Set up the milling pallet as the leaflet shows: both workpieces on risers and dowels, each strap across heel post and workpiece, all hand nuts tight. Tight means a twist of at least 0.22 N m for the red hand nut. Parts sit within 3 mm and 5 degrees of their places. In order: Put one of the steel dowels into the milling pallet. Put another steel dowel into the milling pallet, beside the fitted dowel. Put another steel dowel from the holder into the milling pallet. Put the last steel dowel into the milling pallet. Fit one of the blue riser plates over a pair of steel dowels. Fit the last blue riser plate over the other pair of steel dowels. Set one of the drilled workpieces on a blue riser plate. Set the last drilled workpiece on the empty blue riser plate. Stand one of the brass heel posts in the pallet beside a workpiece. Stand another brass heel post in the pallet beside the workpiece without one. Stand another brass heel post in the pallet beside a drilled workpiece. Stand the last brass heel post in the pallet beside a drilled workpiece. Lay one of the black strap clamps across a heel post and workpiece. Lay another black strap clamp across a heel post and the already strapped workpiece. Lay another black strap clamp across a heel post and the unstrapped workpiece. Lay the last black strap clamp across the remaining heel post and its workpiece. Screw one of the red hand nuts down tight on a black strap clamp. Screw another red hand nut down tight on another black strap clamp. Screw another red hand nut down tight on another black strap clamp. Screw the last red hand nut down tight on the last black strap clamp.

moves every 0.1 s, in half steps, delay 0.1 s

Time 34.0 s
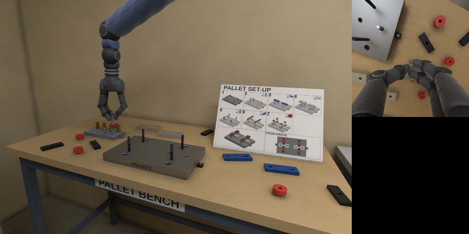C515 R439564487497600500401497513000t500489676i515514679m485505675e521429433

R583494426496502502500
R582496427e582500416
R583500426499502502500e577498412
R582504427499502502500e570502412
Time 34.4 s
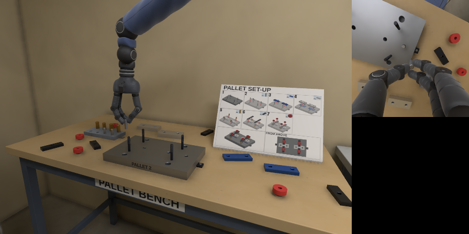C515 R457564472495600499401495514000t500489676i515513679m485504675e539429416

R576510433496502502500
R567522439496502502500
R550534454
R532538471499502502500
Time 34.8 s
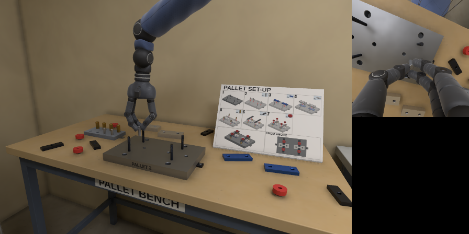C515 R472569459493600497401494515000t500489676i515513679m485504675e550432400

R514532486
R504522493
R499508497
hold
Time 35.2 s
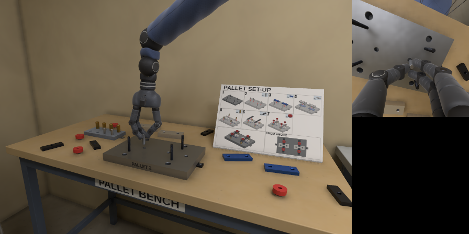C515 R474574457492600497402493516000t500489676i515513679m485504675e551435398

hold
hold
hold
hold
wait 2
